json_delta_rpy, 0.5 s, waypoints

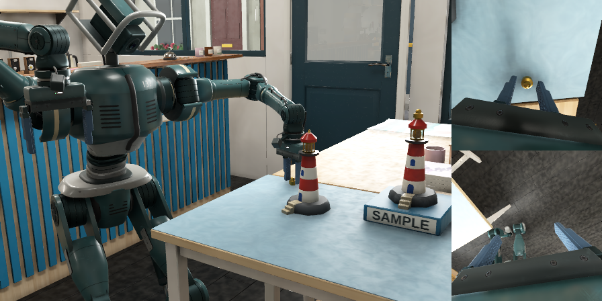R 411 -298 275, 0 0 -100, 0 -100 0, 110. L 320 458 22, 0 0 -100, -100 5 0, 42. Base. Camera 1436 -620 497, -78 57 -24, 59 80 -3

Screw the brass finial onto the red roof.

{"left": {"position": {"x": -0.7, "y": -0.4, "z": -7.3}, "rotation": {"roll": 0.0, "pitch": -0.1, "yaw": -0.1}, "grip": 0.02}, "base": {"forward": -0.1, "left": 0.0, "turn_left": 0.0}}
